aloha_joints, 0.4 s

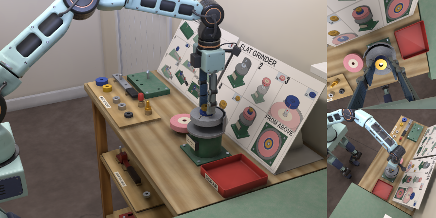R joints -17 51 -35 61 28 75 170, 661 -5 176, 0 0 -100, -8 -100 0, 44. Torso joints 358. Base. Camera 47 -1066 798, 36 81 -46, 91 -41 -2
[-0.292, 0.895, -0.616, 1.064, 0.488, 1.313, 2.959, 0.32, 0.358, 0.000, 0.000, 0.000]

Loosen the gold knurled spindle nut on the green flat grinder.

[-0.292, 0.895, -0.615, 1.065, 0.486, 1.312, 2.958, 0.16, 0.358, 0.000, 0.000, 0.000]
